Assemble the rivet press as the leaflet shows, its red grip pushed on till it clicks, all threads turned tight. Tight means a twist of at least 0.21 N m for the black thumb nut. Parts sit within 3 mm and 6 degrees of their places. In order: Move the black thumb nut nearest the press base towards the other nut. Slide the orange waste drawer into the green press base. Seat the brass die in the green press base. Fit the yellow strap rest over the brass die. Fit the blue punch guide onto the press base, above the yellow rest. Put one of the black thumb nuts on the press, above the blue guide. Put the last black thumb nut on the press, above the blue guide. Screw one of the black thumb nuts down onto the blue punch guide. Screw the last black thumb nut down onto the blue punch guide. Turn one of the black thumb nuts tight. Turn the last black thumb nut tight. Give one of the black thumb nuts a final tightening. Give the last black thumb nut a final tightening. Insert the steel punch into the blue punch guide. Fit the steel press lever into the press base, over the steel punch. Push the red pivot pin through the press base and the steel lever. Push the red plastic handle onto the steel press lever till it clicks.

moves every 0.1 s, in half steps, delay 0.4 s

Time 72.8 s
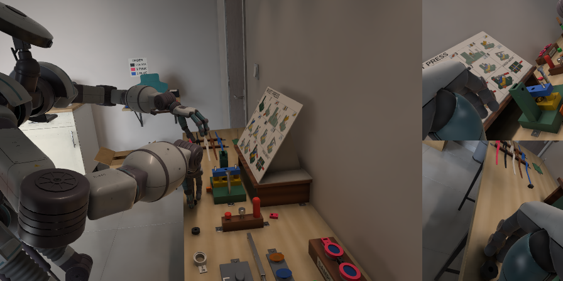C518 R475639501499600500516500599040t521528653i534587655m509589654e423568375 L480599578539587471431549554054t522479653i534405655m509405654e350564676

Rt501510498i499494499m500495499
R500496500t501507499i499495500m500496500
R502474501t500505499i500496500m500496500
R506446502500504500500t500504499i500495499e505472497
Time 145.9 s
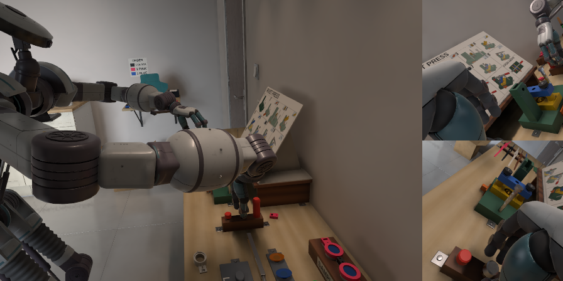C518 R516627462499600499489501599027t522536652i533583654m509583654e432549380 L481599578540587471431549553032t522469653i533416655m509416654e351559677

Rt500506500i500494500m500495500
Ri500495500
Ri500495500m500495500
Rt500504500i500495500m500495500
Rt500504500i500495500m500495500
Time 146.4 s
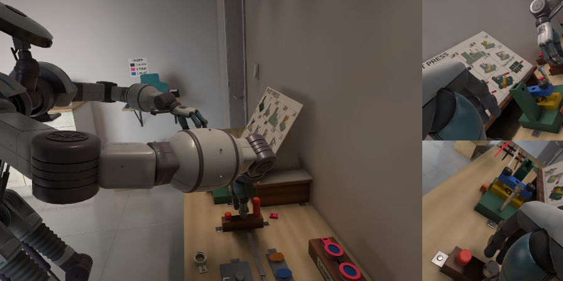C518 R516627462499600499489501599028t522533653i534582655m509582654e432549380 L481599578540587471431549553032t522469653i533416655m509416654e351559677

Rt500505500i500495500m500495500
Rt500505500i500494500m500495500
Rt500501500i500499500m500499500
Rt500506498i499497499m500498499
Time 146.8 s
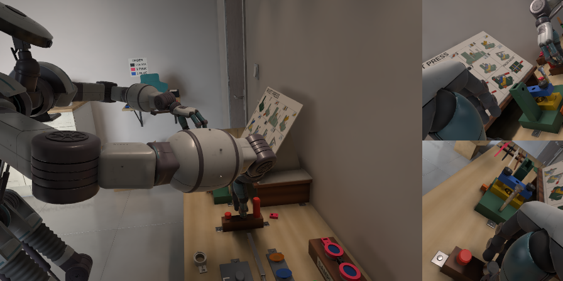C518 R516627462499600499489501599016t522539653i534575655m509576655e432549380 L481599578540587471431549553032t522469653i533416655m509416654e351559677

Rt501512496i499496498m500496498
Rt501515495i499493497m500494497
R500486500
R500462500t501514496i498492498m500493497
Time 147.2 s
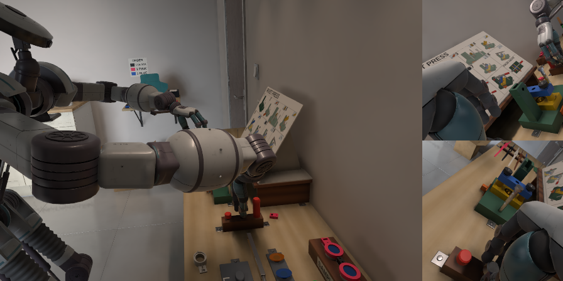C518 R516627462499600499489501599014t521540654i534574655m509574655e432549380 L481599578540587471431549553032t522469653i533416655m509416654e351559677

R494438510501508498500i498492498
R482430527501518498500e484462479
R468436546500530500500e480456475
R455448565500540500500e478458473
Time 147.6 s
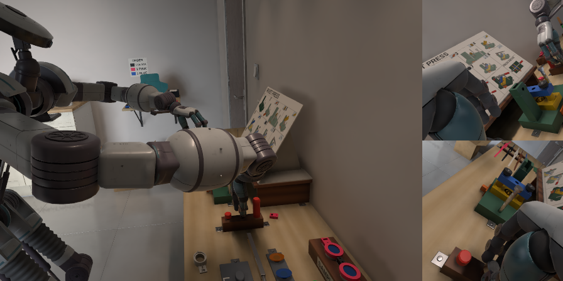C518 R516624462499600499489501599012t521542653i534573655m509574654e431548379 L481599578540587471431549553032t522469653i533416655m509416654e351559677

R445462577500548500500e480460475
R446462582500552500500e484456481
R451462582501552498500e494452495
R462466581503550500500e507452511
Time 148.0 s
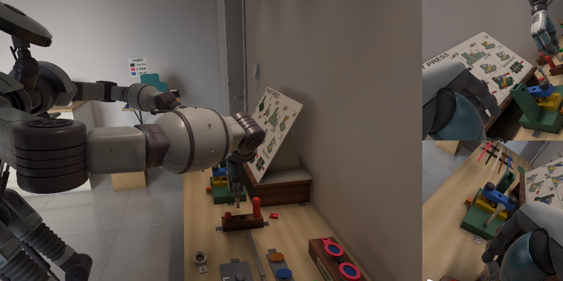C518 R510611471499600499510502600012t521542653i534573655m509574655e427540374 L480599578540587471431549553032t522469653i533416655m509416654e351558677

R473470584503548500500
R490478589502550501500e536482544
R505482596500552500500e550502561
R519486598500552500500e559498579
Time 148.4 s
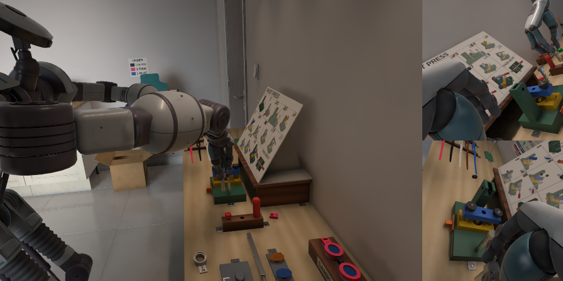C518 R501603488499600498545502589012t521542653i534573655m509574655e426530374 L481599578540587471431549553032t522469653i533416655m509416654e351558677

R528484600501552498500e561488592
R529486596500550497500e561490602
R522498585498544499500t503514496m499492497e553496598
R517514554500528497500e534504565
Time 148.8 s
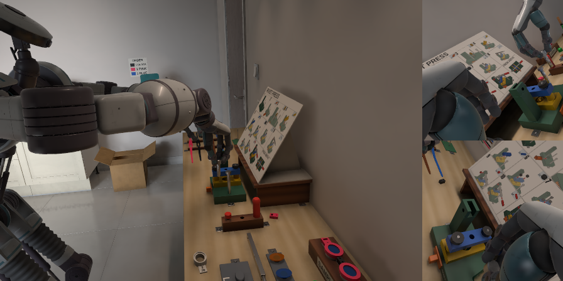C518 R501600507498600499575502567012t521542653i534573655m509574655e436527386 L481599578539587471431549553032t522469653i533416655m509416654e351559677

R509530523501512498500e515510531
R503526503500504500500e505514507
hold
hold
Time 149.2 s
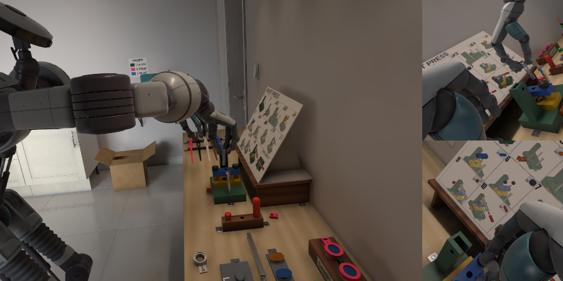C518 R506599525499600499591501542011t522542653i534573655m509574654e447526404 L481599578540587471431549553032t522469653i533416655m509416654e351559677

hold
hold
R500502500501500498500
R500508500504500495500
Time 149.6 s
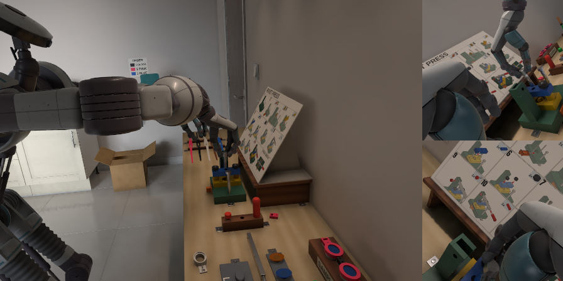C518 R506602525499600500592501540011t522542653i534573655m509573654e448528405 L481599578540587471431549553032t522469653i533416655m509416654e351559677

R498516499507500495500
R498518499505500497500
R500516500
hold
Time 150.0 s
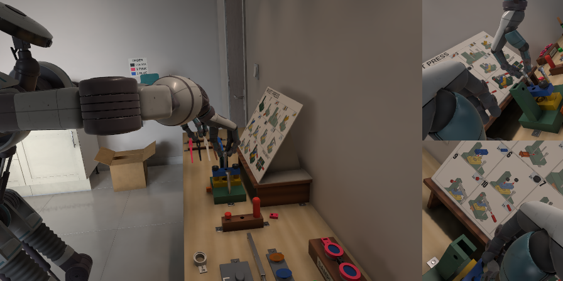C518 R506603525501600501592499540011t522542653i534573655m509573654e447528404 L481599578540587471431549553032t522469653i533416655m509416654e351559677

hold
hold
hold
hold
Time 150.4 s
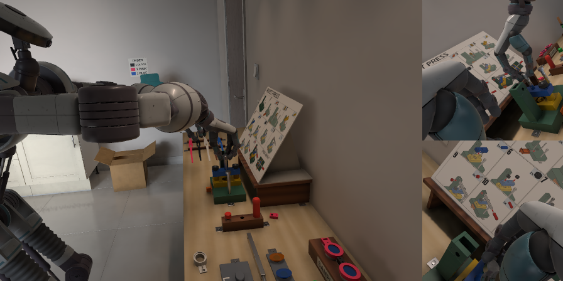C518 R506606525502600503592497540011t522542653i534573655m509573654e447531403 L481599578540587471431549553032t522469653i533416655m509416654e351559677

R500516500t501514496m500494497
R500532500
R500538500e502514501
R500528500
R500514500
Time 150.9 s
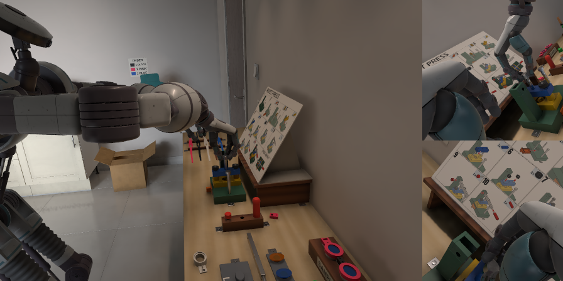C518 R506608525502600503592497540011t522542653i534573655m509573654e447532403 L480599578540587471431549553032t522469653i533416655m509416654e351558677

hold
hold
hold
R500500500t501510497i499494498m500495498
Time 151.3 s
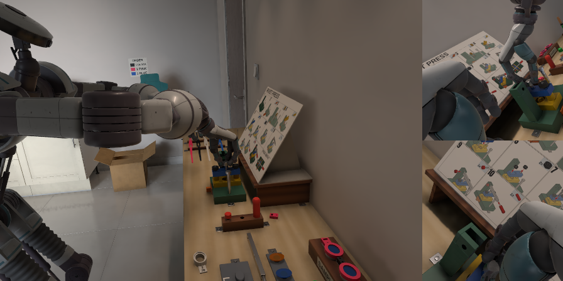C518 R506613525502600503592497540011t522542653i534573655m509574654e447535404 L481599578540587471431549553032t522469653i533416655m509416654e351559677

Rt500503499i500498499m500498499
Rt500499500i500501500m500501500
hold
Ri500501500m500501500
Rt500499500i500501500m500501500
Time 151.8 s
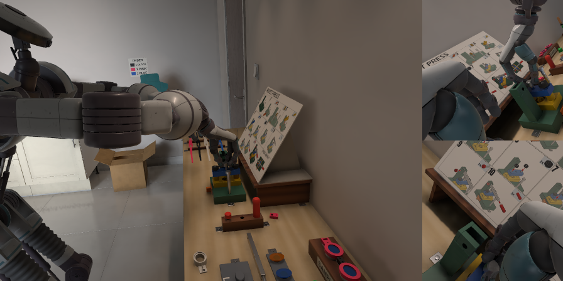C518 R506613525502600503592497540012t522541653i534573655m509574654e447535404 L481599578540587471431549553032t522469653i533416655m509416654e351559677

Rt500497500i500503500m500503500
Rt500494500i499507500m500505500
Rt500494500i499505500
R498502499t500494500
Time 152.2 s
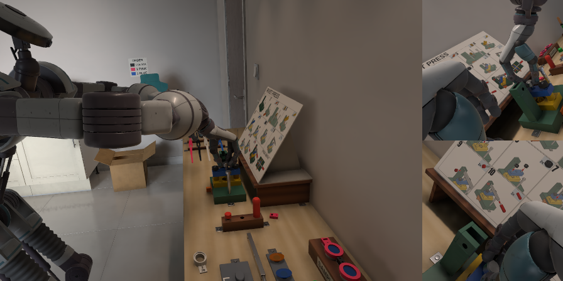C518 R506613525502600503592497540015t522540653i534575655m509576655e447535404 L481599578540587471431549553032t522469653i533416655m509416654e351559677

R498498499t500494501i500500499
R498482499
R498466499t500494501i500499500
R500458500t500498501
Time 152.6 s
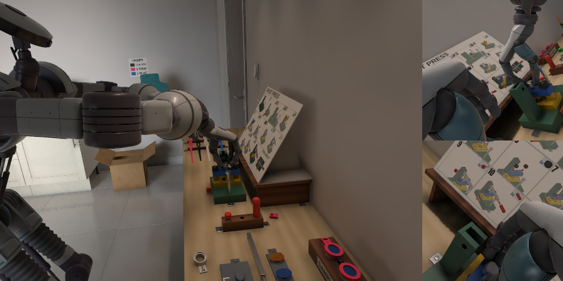C518 R507613525502600503592497540023t521537652i533581655m509580655e447535404 L481599578540587471431549553032t522469653i533416655m509416654e351558677

R499464502t500503500
R499478502e498482499
R500492500
Rt500502500
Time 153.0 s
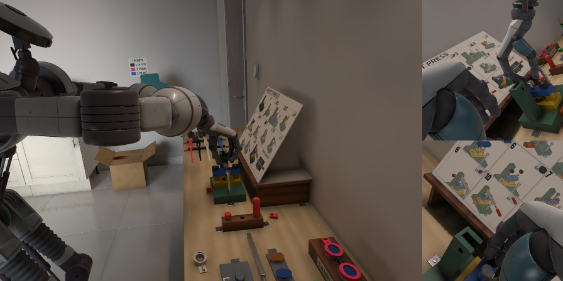C518 R506607525502600503592497540028t521532653i534580655m509581655e447532403 L481599578540587471431549553032t522469653i533416655m509416654e351558677

hold
R501500496t500499500i500502500m500501500
R505498473500502500500t500495500i500505500m500505500
R508496444501504498500t500492500i500508500m500508500
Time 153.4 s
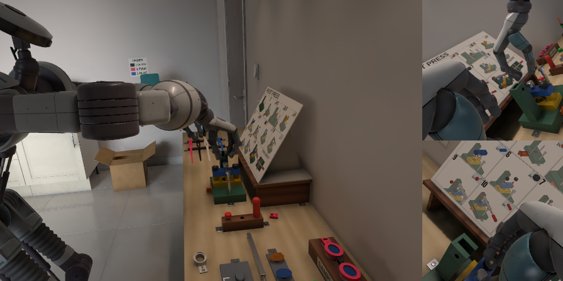C518 R506604525502600503592497540025t521535653i533580655m509581655e447530403 L481599578540587471431549553032t522469653i533416655m509416654e351558677

R512494415501508498500t500492500i500507500m500507500e467498437
R516494398498510499500t500495500i500505500e461494432
R517492391498510499500e453494426
R517492391500508500500e450496429
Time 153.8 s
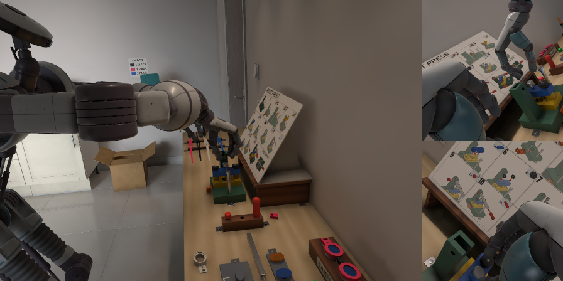C518 R508604518503600503592496538036t521530654i533586655m509586655e445530399 L481599578540587470431549553032t522469653i533416655m509416654e351558677

R517494391500508500500e448498429
R518496389498510499500e446500433
R517504391498510499500e448506440
R518514392500510500500e447510442
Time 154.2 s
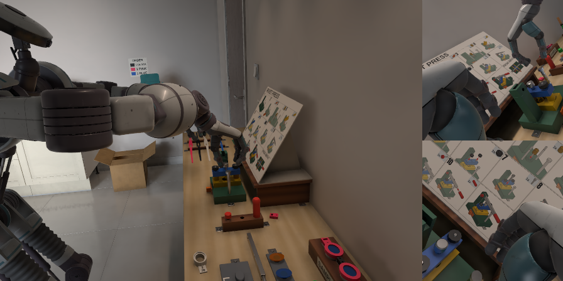C518 R510602498503600503595496532042t521527654i534589655m509589655e435529383 L481599578540587471431549553032t522469653i533416655m509416654e351559677

R517526394500510500500e451514450
R517530394498510499500e451514453
R517534396498510499500e454514458
R516540395498510499500e457518464
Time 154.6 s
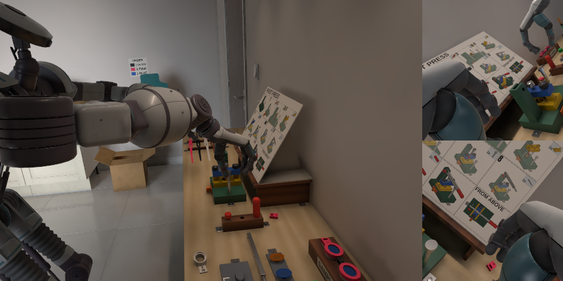C518 R514604472504600502597495525042t521527654i534589655m509589655e423531370 L480599578540587471431549553032t522469653i533416655m509416654e351559677

R517536396498508499500e456516465
R516540398500508500500e459514468
R515544405500510500500e465516473
R513550414498510499500e474518481
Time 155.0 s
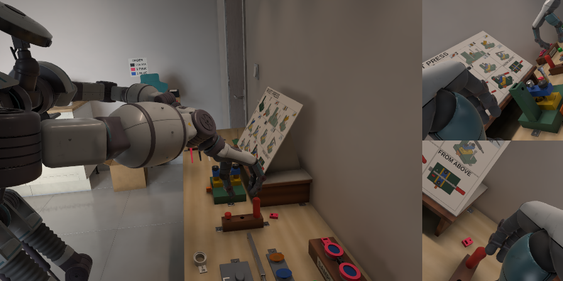C518 R517610452505600501598495519042t521527654i534589655m509589655e413534361 L481599578540587471431549553032t522469653i533416655m509416654e351558677

R511546438500508497500e483514489
R507544461
R503526484498502499500
hold
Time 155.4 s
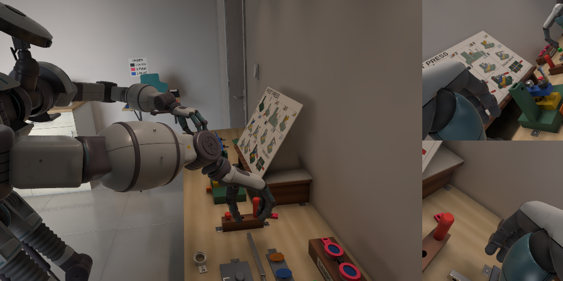C518 R521619432505600501599495513042t521527654i534589655m509589655e406537356 L481599578540587471431549553032t522469653i533416655m509416654e351559677

R499500502
hold
R500504500t500504500i500497500m500498500
R500520500t500507500i500494500m500495500
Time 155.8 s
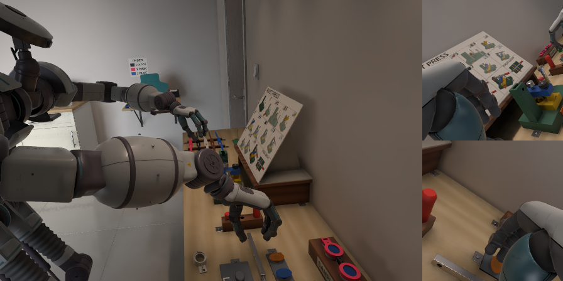C518 R521625427506600501599494510042t521527654i533589655m509589655e405539355 L481599578540587471431549553032t522469653i533416655m509416654e351559677

R500536500i500494500m500495500
R499548502t500502500i500498500m500499500
R499550502t501506499i500497499m500497499
R498546499500502500500t500501500m500499500
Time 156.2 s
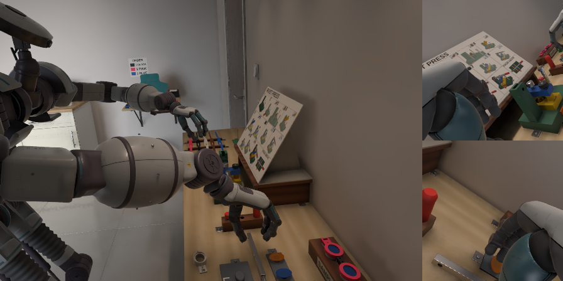C518 R521628427506600500599494510034t521531654i534585655m509586655e405539355 L480599578540587471431549553032t522469653i533416655m509416654e351559677

R500534497t500505499i500496499m500496499
R500518500t500498500i500500501m500499500
Ri500501501
hold
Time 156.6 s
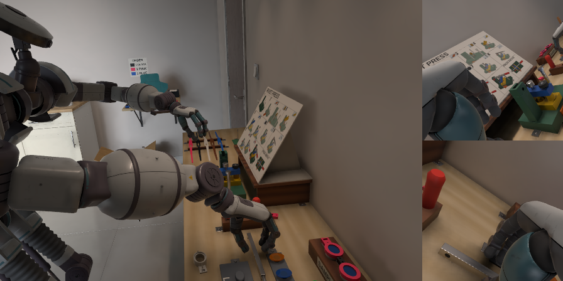C518 R521638427506600500599494509027t522535653i533582654m509583654e407543356 L481599578540587471431549553032t522469653i533416655m509416654e351559677

R500502500t500497501
Rt500499501i500497500m500499501
Rt500503501i500494500m500496501
Rt500504500i500494500m500495500
Rt500505500i500493500m500494500
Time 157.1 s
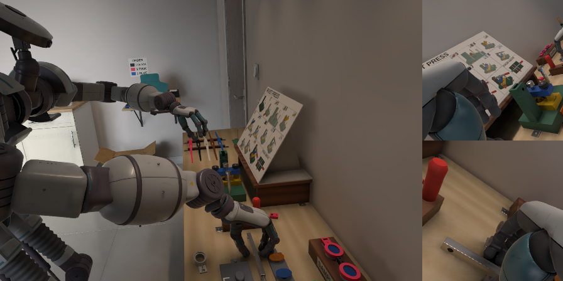C518 R521639427506600500599494509026t521535653i534582655m509582654e407544357 L481599578540587471431549553032t522469653i533416655m509416654e351559677

Rt500506500i500493500m500494500
Rt500505500i500493500m500494500
Rt500506499i500499499m500494499
Rt500506499m500494499
Rt500502499i500497499m500499499
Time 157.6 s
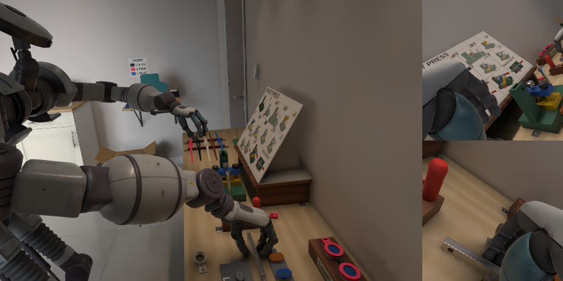C518 R521639427506600500599494509017t521539654i534575655m509576655e407544357 L480599578540587471431549553032t522469653i533416655m509416654e351559677

Rt501512496i499491498m499495497
Rt502522492i498486496m499490495
Rt503530488i497484494m499486493
R500498500m499487494
